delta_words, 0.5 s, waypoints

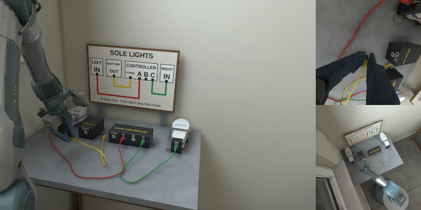R -335 458 833, 15 93 32, 38 -36 85, 8. Base. Camera 521, 2 34 94, 100 -6 0

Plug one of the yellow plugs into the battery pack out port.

R left 1 down 50 away 10 tipleft 1 open 15
